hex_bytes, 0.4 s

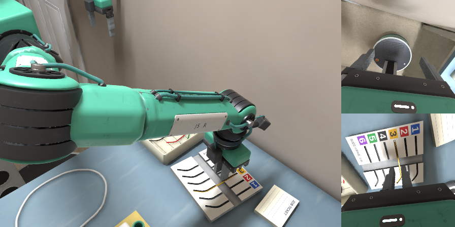R 130 578 415, 1 100 0, 53 -1 -85, 16. L -259 452 982, 0 100 0, 72 0 -70, 110. Camera 1441, 0 67 74, 100 0 0

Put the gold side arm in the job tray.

7F27FD810800800800DBD800800800800800800000
